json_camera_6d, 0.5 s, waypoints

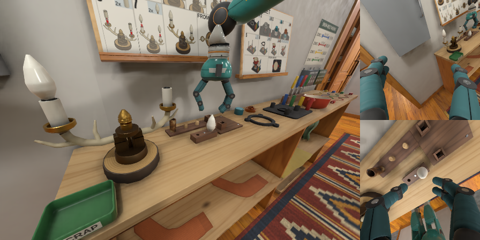R 108 -44 408, -1 91 42, 100 4 -8, 51, tips 0 -34 145, 12 33 147, -12 33 146. L -416 30 -268, -6 -22 97, 91 38 14, 126, tips 0 75 145, 12 -74 147, -12 -74 147. Base. Head -29 25. Camera 1071, 0 -91 -42
{"right": {"position": [0.108, -0.044, 0.408], "rotation": [0.092, -0.413, 0.906, 0.996, 0.044, -0.081], "gripper": 0.051, "thumb": [0.000, -0.034, 0.145], "index": [0.012, 0.033, 0.147], "middle": [-0.012, 0.033, 0.146]}, "left": {"position": [-0.416, 0.030, -0.268], "rotation": [0.405, -0.896, -0.183, 0.912, 0.384, 0.143], "gripper": 0.126, "thumb": [0.000, 0.075, 0.145], "index": [0.012, -0.074, 0.147], "middle": [-0.012, -0.074, 0.147]}, "base": [0.000, 0.000, 0.000], "head": [-0.513, 0.431]}

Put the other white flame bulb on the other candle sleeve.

{"right": {"position": [0.116, -0.039, 0.421], "rotation": [0.012, -0.421, 0.907, 1.000, 0.011, -0.008], "gripper": 0.051, "thumb": [0.000, -0.035, 0.145], "index": [0.012, 0.034, 0.147], "middle": [-0.012, 0.033, 0.146]}, "left": {"position": [-0.416, 0.031, -0.269], "rotation": [0.405, -0.896, -0.183, 0.913, 0.383, 0.143], "gripper": 0.126, "thumb": [0.000, 0.075, 0.145], "index": [0.012, -0.074, 0.147], "middle": [-0.012, -0.074, 0.147]}, "base": [0.000, 0.000, 0.000], "head": [-0.513, 0.431]}
